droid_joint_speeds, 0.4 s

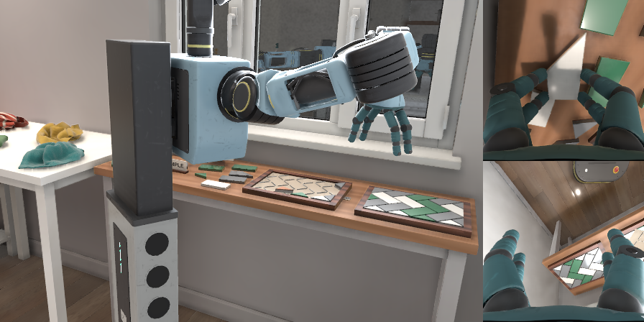R joints -10 106 28 126 113 -95 -48, 353 -311 275, 0 0 -100, 0 100 0, 112, tips 19 -66 131, 19 66 131, -19 66 131, -19 -66 131. L joints 91 92 -112 101 -94 70 -115, 376 486 38, 0 0 -100, -58 -81 0, 40, tips 19 28 130, 19 -28 131, -19 -28 130, -19 28 130. Torso joints 688. Base. Camera -434 -961 506, 52 81 -28, 85 -53 3

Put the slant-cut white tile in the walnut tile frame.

[-0.01, 0.01, 0.00, -0.01, 0.00, 0.01, 0.00, 0.00, 0.000, 0.000, 0.000, 0.000, 0.000, 0.000, 0.000, 0.000, 0.000, 0.000, 0.000, 0.000, -0.03, -0.33, 0.10, 0.21, -0.06, 0.03, 0.04, 0.78, 0.000, 0.000, 0.000, 0.000, 0.000, 0.000, 0.000, 0.000, 0.000, 0.000, 0.000, 0.000, 0.000, 0.000, 0.000, 0.000]
